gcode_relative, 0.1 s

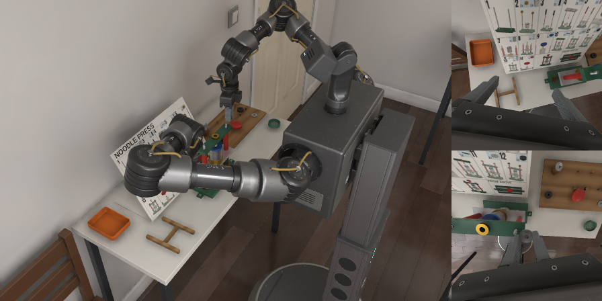R 489 -123 257, 1 0 -100, 29 -96 0, 25. L 485 234 252, 45 -19 -87, -39 -92 0, 110. Base. Camera -260 1092 1322, 40 -64 -66, -85 -53 -1

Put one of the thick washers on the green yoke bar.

T1 G91 G1 X-3.2 Y3.1 Z-1.4 A0.0 B0.0 C0.0 S14.4
